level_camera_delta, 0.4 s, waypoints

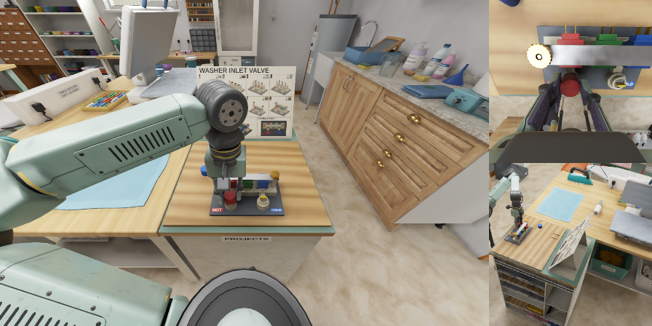R -39 361 264, 0 100 0, 100 0 0, 31. Base. Head 0 43. Camera 435, 0 68 73, 100 0 0

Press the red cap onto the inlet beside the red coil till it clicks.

R500502500500500500469 B500500500 E500500
